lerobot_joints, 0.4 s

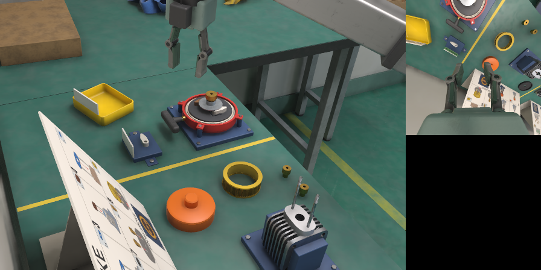R joints -47 108 168 217 -1 -106 -79, 602 593 242, 3 0 -100, -81 -58 -3, 44. Torso joints 539. Base. Camera -44 912 643, 69 -39 -62, -45 -89 6
{"j1.pos": -47.4, "j2.pos": 107.9, "j3.pos": 168.1, "j4.pos": 217.5, "j5.pos": -1.3, "j6.pos": -106.4, "j7.pos": -78.7, "grip.pos": 46, "t1.pos": 539.5, "forward.pos": 0.0, "left.pos": 0.0, "turn_left.pos": 0.0}

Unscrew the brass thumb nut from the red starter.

{"j1.pos": -39.3, "j2.pos": 105.0, "j3.pos": 167.8, "j4.pos": 216.2, "j5.pos": -0.4, "j6.pos": -104.4, "j7.pos": -66.2, "grip.pos": 46, "t1.pos": 539.4, "forward.pos": -0.1, "left.pos": 0.0, "turn_left.pos": 0.0}
